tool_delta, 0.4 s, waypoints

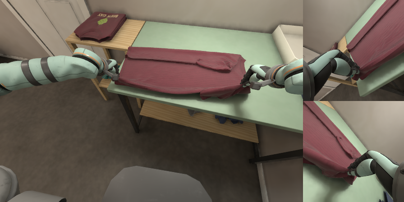R 345 371 304, 2 99 12, 15 -12 98, 0, tips 12 33 106, 19 42 105, 3 43 105. L -175 408 395, 1 99 10, -16 10 -98, 0, tips 12 -34 105, 18 -40 105, 4 -41 105. Base. Camera 478, -3 85 53, 100 3 0

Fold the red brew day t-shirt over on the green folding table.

R500500500500500500500t506536480i496477487m501489494 L499489495502500500500t505465480i496523486m500511493 B500500500
